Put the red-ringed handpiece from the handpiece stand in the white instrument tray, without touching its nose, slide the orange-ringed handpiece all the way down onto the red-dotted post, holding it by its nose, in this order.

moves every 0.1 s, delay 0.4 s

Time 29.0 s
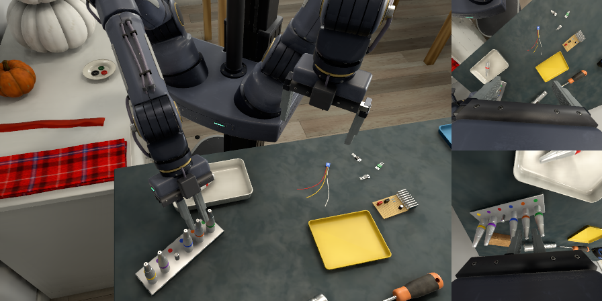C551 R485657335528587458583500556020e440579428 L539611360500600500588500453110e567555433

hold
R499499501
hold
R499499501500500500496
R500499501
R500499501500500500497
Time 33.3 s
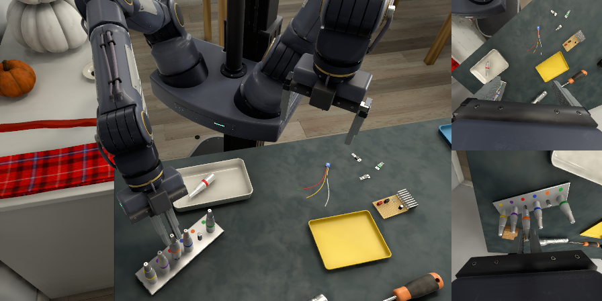C551 R474652324528587458583500556012e437585423 L539611360500600500588500453110e567555433

R500504501
R500504501
R499504501
R499505502
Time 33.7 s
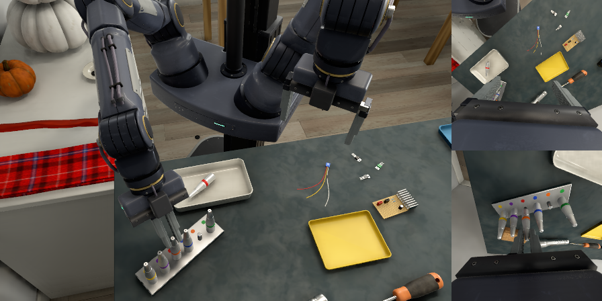C551 R474654324528587458583500556012e437586422 L539611360500600500588500453110e567555433

R500504502
R500504501
R500506501
R500499502
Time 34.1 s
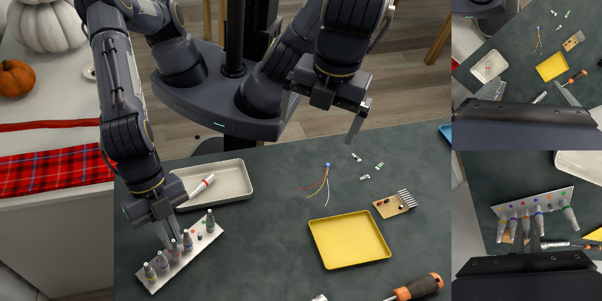C551 R474657324528587458583500556012e437587422 L539611360500600500588500453110e567555433

hold
R500498501
hold
hold
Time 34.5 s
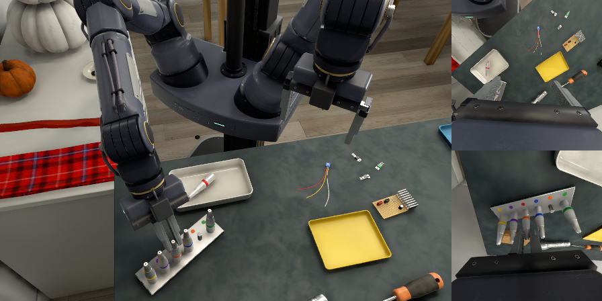C551 R474658324528586458583501556012e436587422 L539611360500600500588500453110e567555433

hold
R500499501500500500510
R500499501500500500508
hold
hold
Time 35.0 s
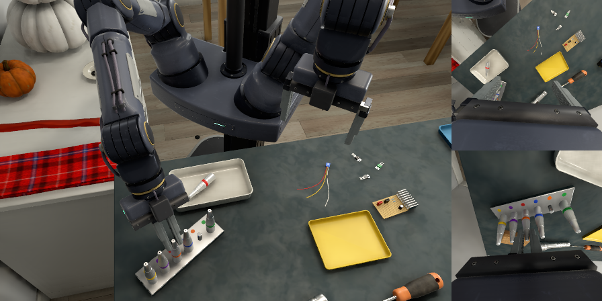C551 R474657324528587458583500556012e437587422 L539611360500600500588500453110e567555433

R499494502
R499484502
R499471502
R498459504
R494453510500500500540
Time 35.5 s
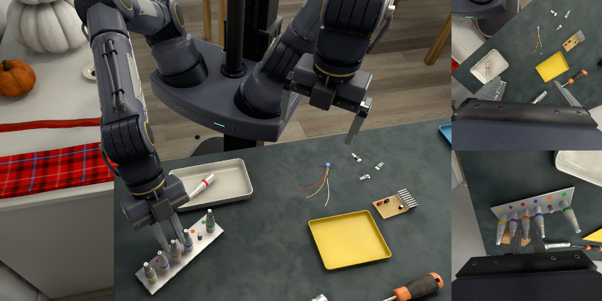C551 R474657324528587459583500556020e437587422 L539611360500600500588500453110e567555433

R489453516500500500540
R488461518500500500540
R489470517500500500540
R493484512500500500540
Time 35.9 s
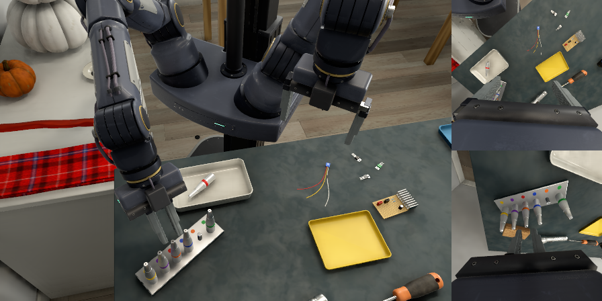C551 R473646325528587458583500556020e437584424 L539611360500600500588500453110e567555433

R497493505500500500540
R499498502500500500535
hold
hold
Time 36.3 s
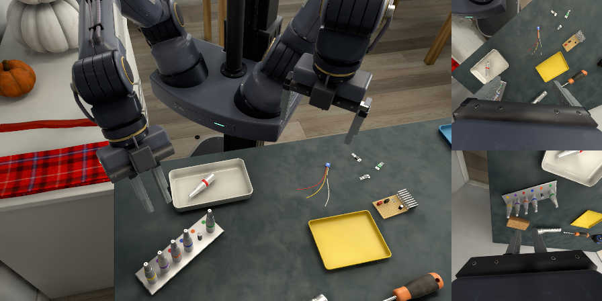C551 R469629331528587458583500556031e434575432 L539611360500600500588500453110e567555433

hold
R500499501
hold
hold
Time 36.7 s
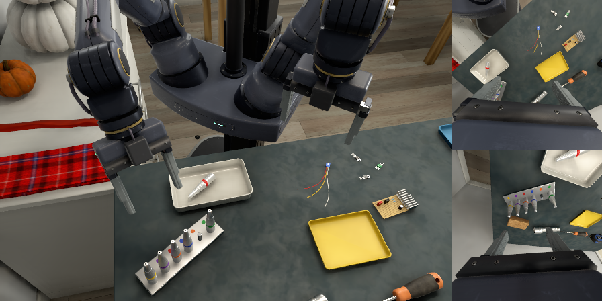C551 R468627332528587458583501556080e434574433 L539611360500600500588500453110e567555433

hold
hold
hold
hold
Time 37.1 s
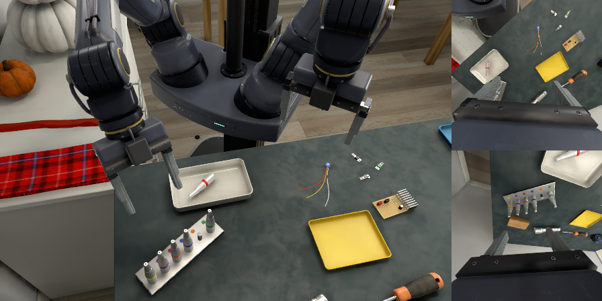C551 R468627332528587458583501556080e434574433 L539611360500600500588500453110e567555433

hold
hold
hold
hold
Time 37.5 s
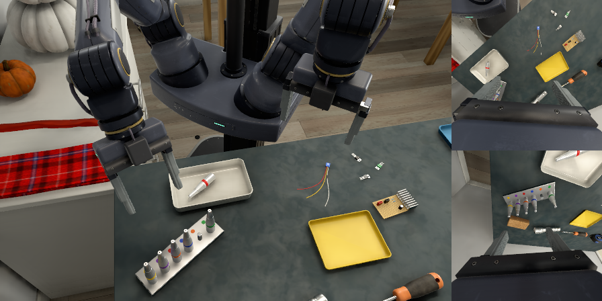C551 R468627332528587458583501556080e434574433 L539611360500600500588500453110e567555433

done
